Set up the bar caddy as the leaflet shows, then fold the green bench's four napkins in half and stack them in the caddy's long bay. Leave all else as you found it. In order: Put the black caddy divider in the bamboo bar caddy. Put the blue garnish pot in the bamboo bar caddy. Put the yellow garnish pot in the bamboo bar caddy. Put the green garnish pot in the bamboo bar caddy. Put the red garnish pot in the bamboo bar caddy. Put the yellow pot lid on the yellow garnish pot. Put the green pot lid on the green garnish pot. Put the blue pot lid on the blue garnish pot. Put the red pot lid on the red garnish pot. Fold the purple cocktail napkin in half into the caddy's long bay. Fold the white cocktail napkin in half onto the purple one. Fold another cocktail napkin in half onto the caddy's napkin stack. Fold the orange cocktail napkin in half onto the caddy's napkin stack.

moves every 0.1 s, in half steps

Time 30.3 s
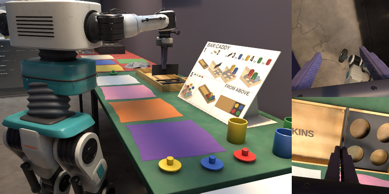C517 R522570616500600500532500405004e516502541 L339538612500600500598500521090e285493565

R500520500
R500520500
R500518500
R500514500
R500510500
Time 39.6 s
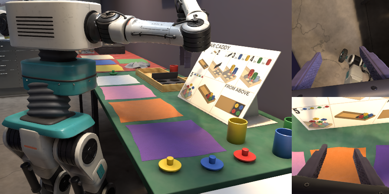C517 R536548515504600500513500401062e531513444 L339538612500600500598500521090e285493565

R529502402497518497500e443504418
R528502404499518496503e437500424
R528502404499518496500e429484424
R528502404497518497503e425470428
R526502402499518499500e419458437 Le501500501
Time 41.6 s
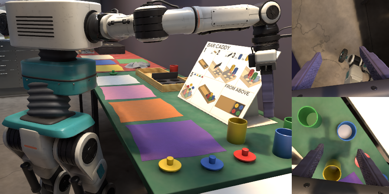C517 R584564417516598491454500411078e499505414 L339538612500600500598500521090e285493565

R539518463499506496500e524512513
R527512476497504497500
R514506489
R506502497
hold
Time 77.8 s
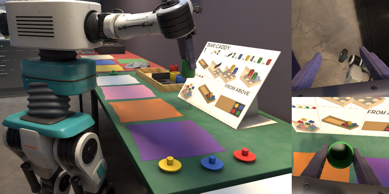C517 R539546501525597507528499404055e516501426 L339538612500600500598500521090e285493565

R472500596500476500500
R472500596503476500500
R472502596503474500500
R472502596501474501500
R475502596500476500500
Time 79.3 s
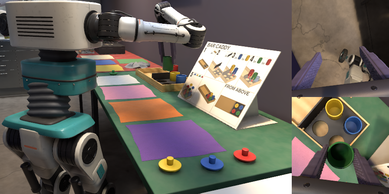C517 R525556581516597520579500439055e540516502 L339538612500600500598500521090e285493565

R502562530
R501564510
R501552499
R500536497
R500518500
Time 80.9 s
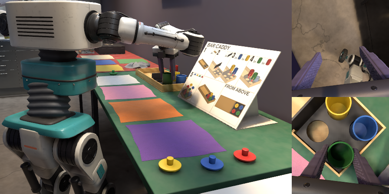C517 R526577585515597521581500441055e539523500 L339538612500600500598500521090e285493565

R500516500
R500514500
R500510500
R500506500
R500504500
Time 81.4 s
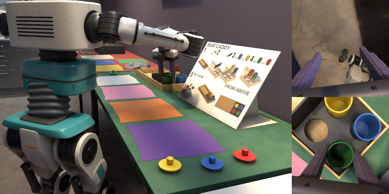C517 R526581585515597521581500441055e539524500 L339538612500600500598500521090e285493565

hold
hold
R500500500500500500511
hold
hold
hold
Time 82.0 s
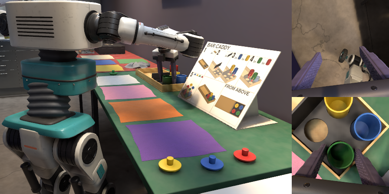C517 R526581585515597521581500441066e539524500 L339538612500600500598500521090e285493565

hold
hold
R496476496
R493450493
R491428489
R486416483499500501495
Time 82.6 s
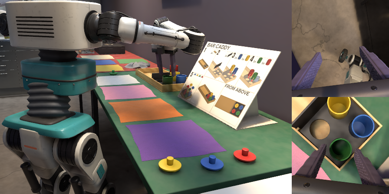C517 R524569583515597521581500441066e539521500 L339538612500600500598500521090e285493565

R476410476496508504500
R467414470490516507500
R462424471489518509500e499454524
R466438472489518509495e500444517
R473454476492514506500e499456510
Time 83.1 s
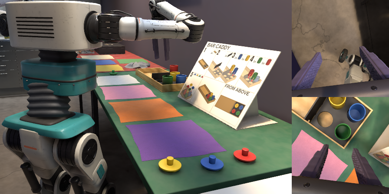C517 R515548575512599512571500430056e539510504 L339538612500600500598500521090e285493565

R480468483494510506495e499466504 Le500498500
R489484492e499476501
Re500496500
hold
hold
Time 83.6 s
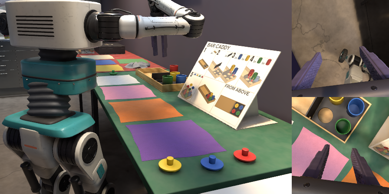C517 R513545573510599510569500428051e539506505 L339538612500600500598500521090e285492565

hold
B500500496
B500500489
B500500481
B500500474
L501500501 B500500466
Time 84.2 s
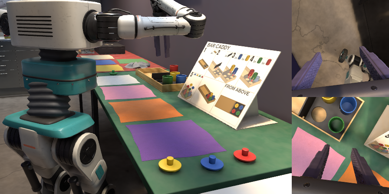C517 R517545568510599509565500424051e539506498 L345538616500600500599500516090e289492571

R501500499 B500500459
B500500453
B500500447
L501500499 B500500441
L503500500 B500500435
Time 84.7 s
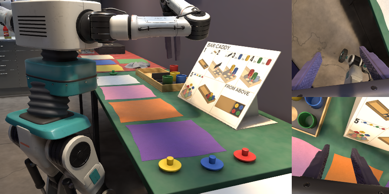C517 R528545548512599507552500415051e537506472 L366538624500600500600500500090e306492591

R501500499 B500500431
B500500427
B500500424
B500500421
B500500420
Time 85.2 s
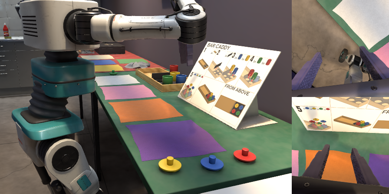C517 R538545507513599504523500403051e525506435 L407538629500600499595500469090e337491615

B500500419
B500500418
B500500418
B500500419
B500500421
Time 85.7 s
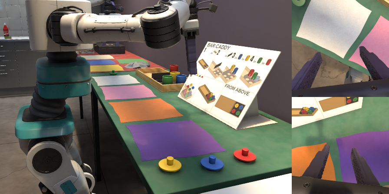C517 R535545465514599499492500400051e501506400 L449538621500600500581500441090e377491630

B500500424
B500500427
B500500431
B500500436
B500500441
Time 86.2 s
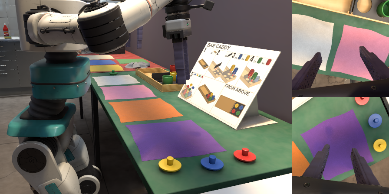C517 R522545431513599496465500406051e471506378 L481538605500600500562500421090e415491632

B500500446
B500500452
L499500501 B500500459
R500500503 B500500466
B500500473
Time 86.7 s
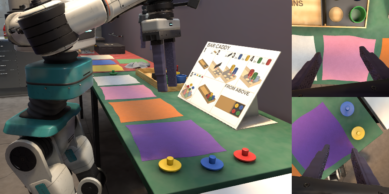C517 R509545411512599493450500414051e449506368 L499538590500600500547500412090e438492628

B500500481
B500500489
R501500501 L499500501
hold
hold
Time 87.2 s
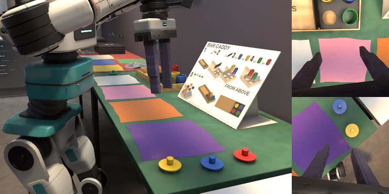C517 R506545408512599493446500416051e445506366 L502538586500600500544500410090e443492627

hold
L500500503
L507506521503496497500
L517512542506494494497
L523518562506492491500
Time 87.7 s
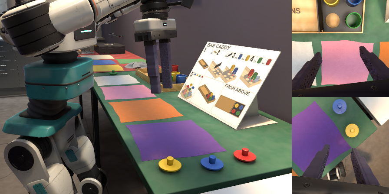C517 R506545408512599493446500416051e445506366 L503539589501600501545500411090e443496628

L527520575507488490500
L530522583510486487500
L533522589513486487500
L533522592511488489500e493552499
L533522592511486489496e490536499
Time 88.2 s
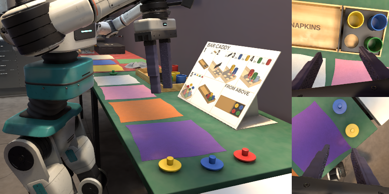C517 R506545408512599493446500416051e445506366 L512545613512599509556501417087e442516629

L533524592513486487500e491534497
L534522590513486487500e491530497
L533522592511486486500e490520499
L533520592511486486497e493516499
L533520592513486487500
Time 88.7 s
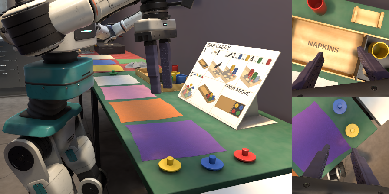C517 R506545408512599493446500416051e445506366 L520552638521596520567501426080e440522628

L534520590513486487500
L536524589511486486500
L539526586511488486500
L544532578
L547536569504498496497e514412508
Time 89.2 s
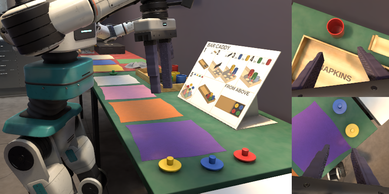C517 R506545408512599493446500416051e445506366 L530560661527592530574500433080e442520628

L541532558503498497497e523368503
L536526546e540370486
L534520534e548418477
L530516527500500497497e545464480
L521510515
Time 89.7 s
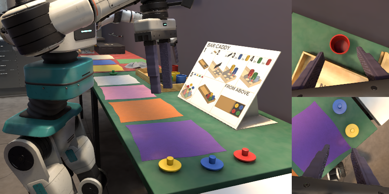C517 R506545408512599493446500416051e445506366 L539567673527591531575500434077e451494625

hold
L503500500501500499500
hold
L500500500
hold
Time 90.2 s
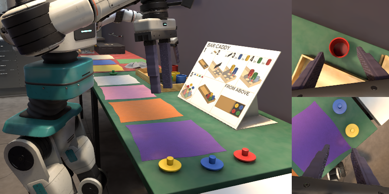C517 R506545408512599493446500416051e445506366 L540568674528591532575500434077e453494625

hold
L504512504
L507524510
L510536513
L514542514
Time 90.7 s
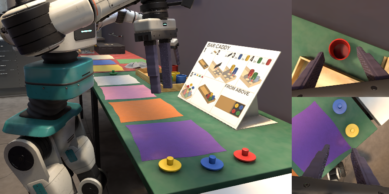C517 R506545408512599493446500416051e445506366 L541572675528591532575500434077e456495623

L516544515
L514544517
L510534513
L507520507
L503508503
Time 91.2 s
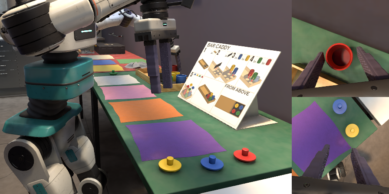C517 R506545408512599493446500416051e445506366 L544582679528591532575500434077e465499620

hold
hold
hold
hold
L500500500500500500495
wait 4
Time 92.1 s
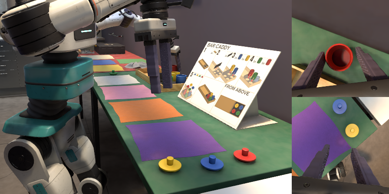C517 R506545408512599493446500416051e445506366 L545582679528591532575500434072e465499620

L500500500500500500495
hold
L500500500500500500495
hold
L500500500500500500495
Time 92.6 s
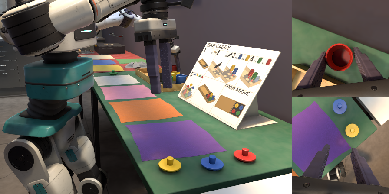C517 R506545408512599493446500416051e445506366 L545582679528591532575500434057e465499620

hold
L500500500500500500495
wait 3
L500500500500500500495
hold
hold
L499478499
L494452497
L491428494
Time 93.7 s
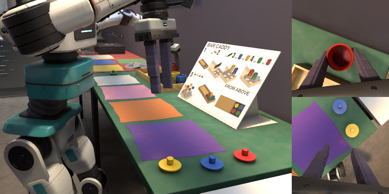C517 R506545408512599493446500416051e445506366 L544577679528591532575500434055e463497621

L490418493
L490416487
L486422477
L481438462500494500500
L477456446500488500500
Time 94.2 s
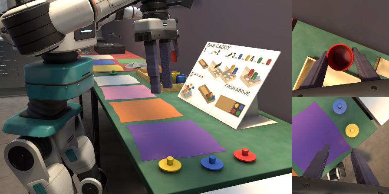C517 R506545408512599493446500416051e445506366 L541557673528591532576500435055e452491624

L474474429499484501500e460496512
L471486415499482501500
L470494408499482501500
L470498405499482501500
L468498407499482501500
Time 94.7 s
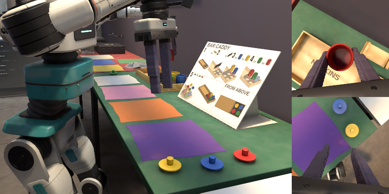C517 R506545408512599493446500416051e445506366 L533553650522590537586500448055e443491627

L468498407499482501500
L467498405497482500500
L470498405497482500500
L470496405499482501500e517456483
L468500404497482503500e524446476
